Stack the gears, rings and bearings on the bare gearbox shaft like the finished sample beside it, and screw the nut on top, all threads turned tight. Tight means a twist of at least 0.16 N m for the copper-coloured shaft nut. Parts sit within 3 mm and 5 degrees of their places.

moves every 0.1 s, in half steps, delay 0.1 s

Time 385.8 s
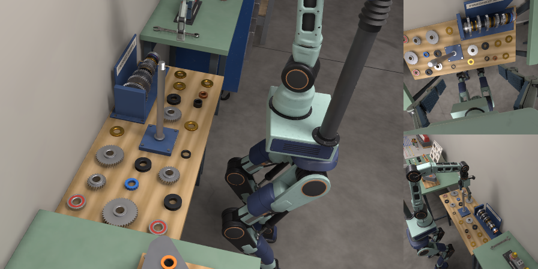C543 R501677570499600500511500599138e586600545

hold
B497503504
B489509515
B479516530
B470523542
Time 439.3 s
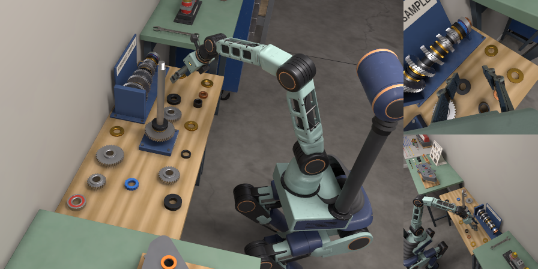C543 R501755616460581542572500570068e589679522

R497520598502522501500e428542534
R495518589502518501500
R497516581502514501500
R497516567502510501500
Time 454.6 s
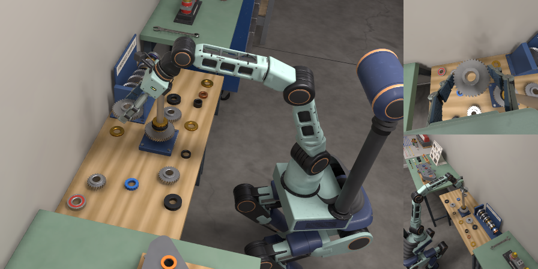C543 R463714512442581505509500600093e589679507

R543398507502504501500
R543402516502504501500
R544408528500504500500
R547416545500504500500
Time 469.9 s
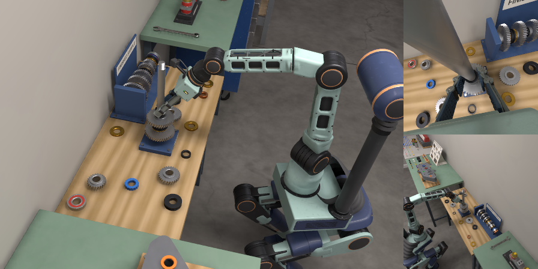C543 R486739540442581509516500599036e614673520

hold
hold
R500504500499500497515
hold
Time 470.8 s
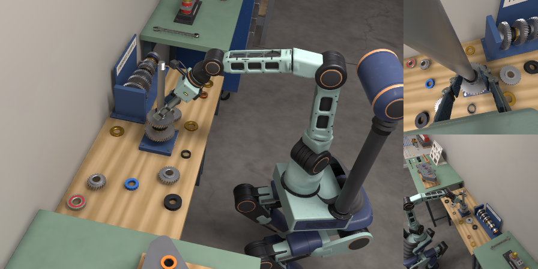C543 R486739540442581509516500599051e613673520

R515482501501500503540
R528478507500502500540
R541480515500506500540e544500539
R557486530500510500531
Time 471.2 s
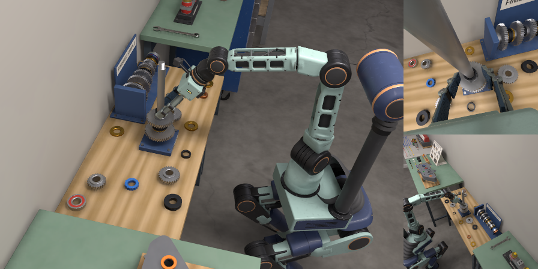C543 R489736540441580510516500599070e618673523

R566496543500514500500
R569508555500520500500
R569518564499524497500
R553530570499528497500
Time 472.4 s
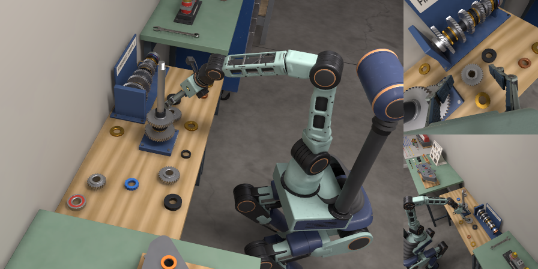C543 R497755575455581538564500577101e608673519

R488532506501502503500
R496520500
R498508499500500500500
hold
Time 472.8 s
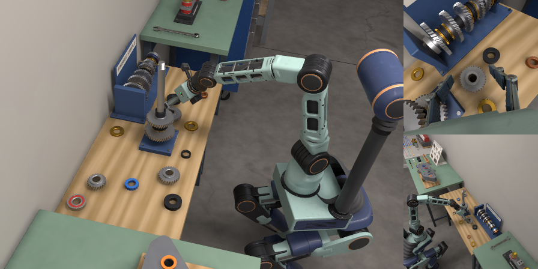C543 R494762577456580540567500574101e601675517

hold
R500518500
R497536501
R497542501
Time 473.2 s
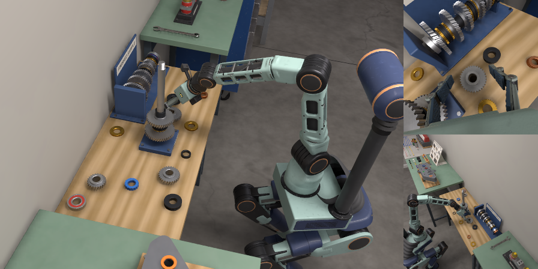C543 R494764576456581539567500574101e600675516

R500536500
R501528498
R500518500
hold
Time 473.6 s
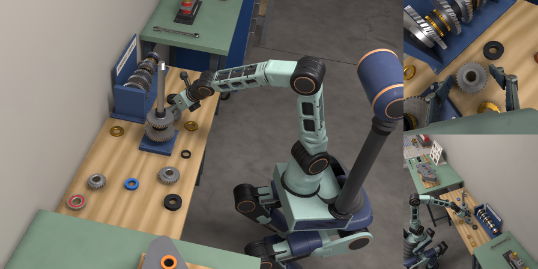C543 R494772577456581540567500574101e596676515

R500502500
hold
R500500500500500500474
hold
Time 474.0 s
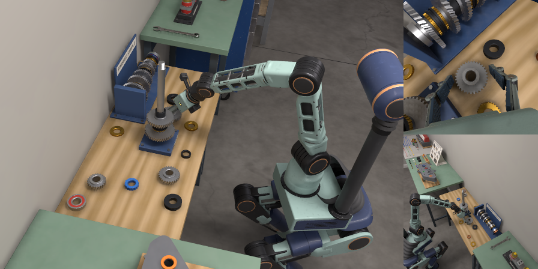C543 R494773577456581539567500574101e595676515

hold
hold
hold
hold
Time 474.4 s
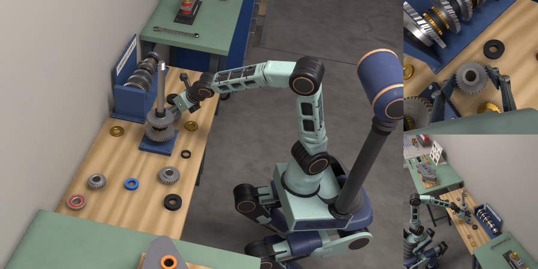C543 R494773577456581539567500574084e595676515

R501494498
R502482496
R503460495500498500500
R504442491499496502500
R509424486499492502500
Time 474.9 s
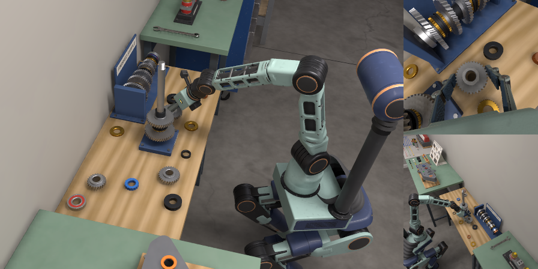C543 R494768576456581539566500575084e598676516

R510410483500488500500
R512402479500484500500
R513396477502480501500
R514392476501478503500
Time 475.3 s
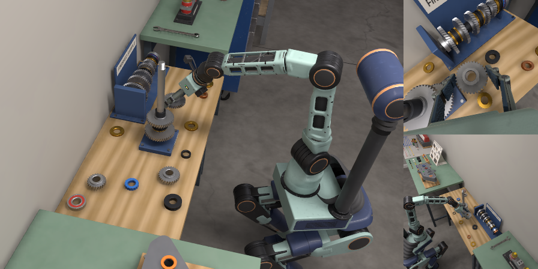C543 R497749572452581534558500581084e610673520

R514394476499478502500
R511392477500476500500
R512394475500476500500
R510394474500476500500e521502517
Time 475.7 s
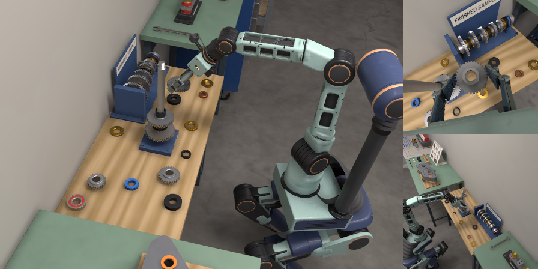C543 R500725566447581526544500590084e622672525

R509392471501476503500
R506394469501478503500
R504392469500480500500
R497398465500482500500
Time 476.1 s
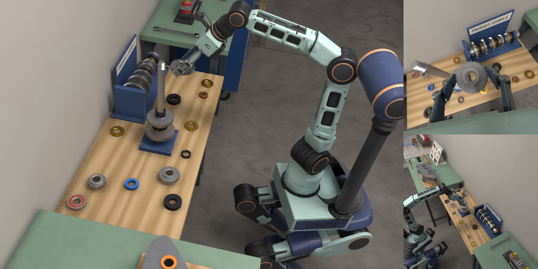C543 R503700559443581515526500597084e622673526

R487398458501482503500
R472414451501486503500
R454440444
R441466443502498501500
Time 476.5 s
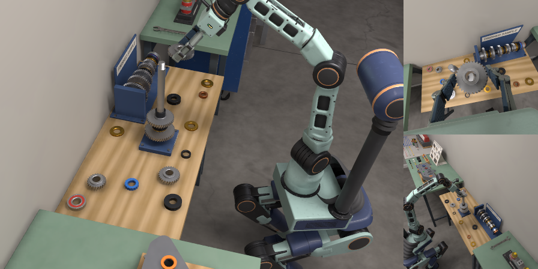C543 R497682549442581509516500599084e608673519

R442486450
R453496464
R467502475499498502500
R483502485
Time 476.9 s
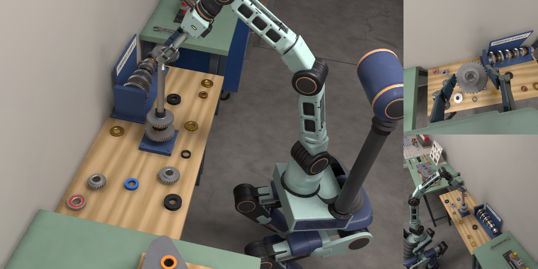C543 R487681541442581509516500599084e598676514

R494498495
hold
hold
R503496499
hold
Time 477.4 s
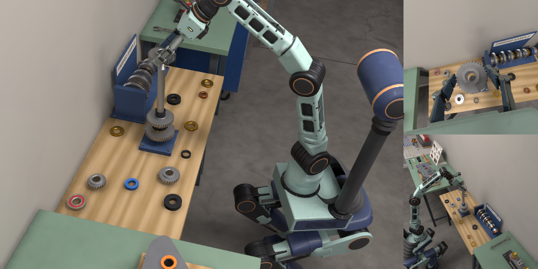C543 R486682540441581509515500599084e596676514

hold
R504496500
hold
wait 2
R500506500
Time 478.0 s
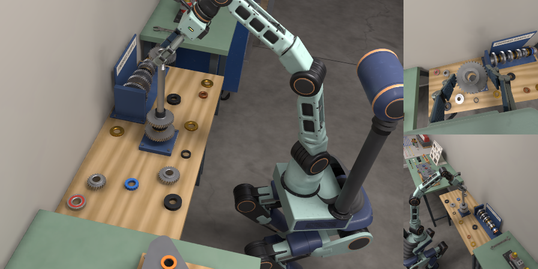C543 R486682540441581509515500599084e596676514

R499518502
R500522500
R502520501
R503520499
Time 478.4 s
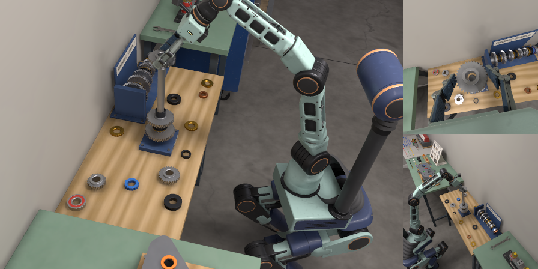C543 R486685540441580509515500599084e599675514

R502520501
R503520499
R503522499
R501530498
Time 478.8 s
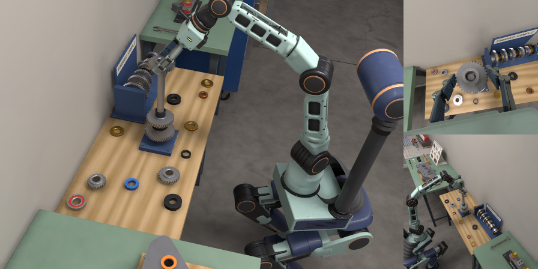C543 R486690540441580509515500599084e603674515

R500540500
R500554500
R500568500
R500582500
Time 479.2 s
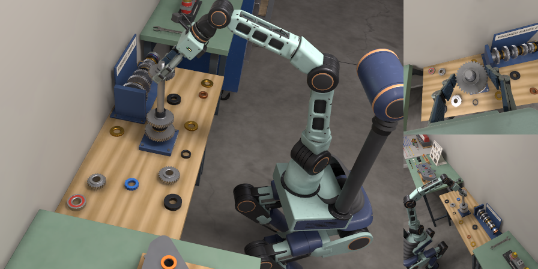C543 R486700540441580509515500599084e608673517

R502590501
R503588499
R503582499
R503568499
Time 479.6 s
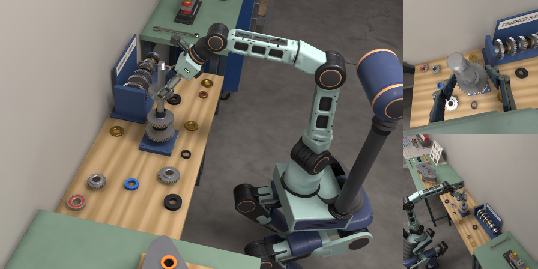C543 R485722540441580509515500599083e614673520

R503556499
R503540499
R502524501
R502510501
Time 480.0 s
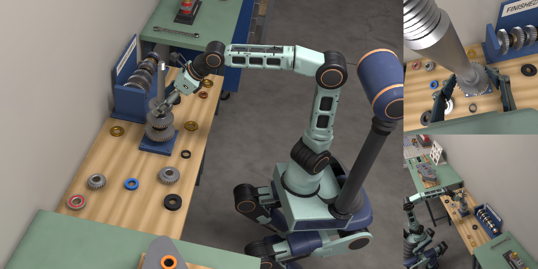C543 R485734540441580509515500599083e614673520

R503502499501500498500
hold
hold
R502504501501500498516
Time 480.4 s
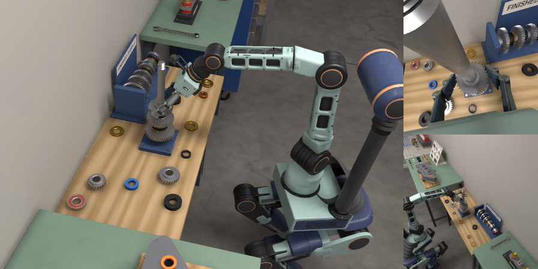C543 R485734540441580509515500599083e614673520

hold
hold
hold
hold
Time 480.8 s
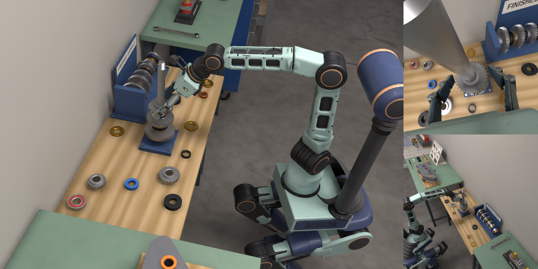C543 R486735540442581509515499599099e613673520

hold
R505494498499500502500
R517486497
R535484497499504502500
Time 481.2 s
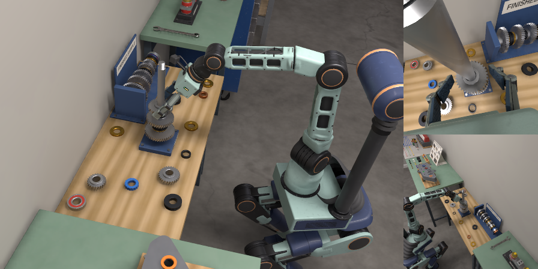C543 R487734540441580509515500599099e614673521

R550494497500508500500e554502544
R563510497500514500500
R577526497501520498500
R581538506501526498469
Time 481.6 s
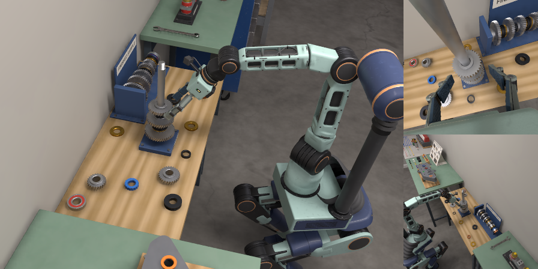C543 R499734539441580514523500597099e626673529

R575550519499530497500
R561558538499534497500
R541560558499534497500
R523560569499530497500
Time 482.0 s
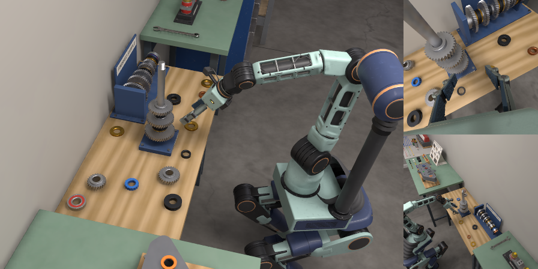C543 R514745545447580527545500589075e637675532

R508554571500526500500
R501548563500520500500
R501540549501512498500
R501534536500506500500
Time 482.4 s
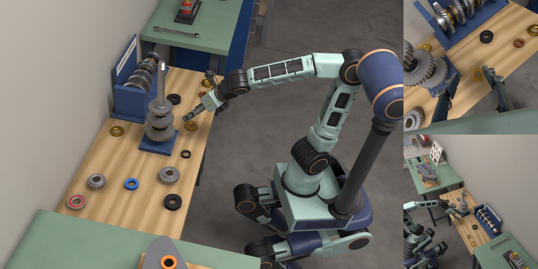C543 R516757560453581536560500580068e633674528

R500526522e486498502
R501518512500502500500e491500505
hold
R500502500
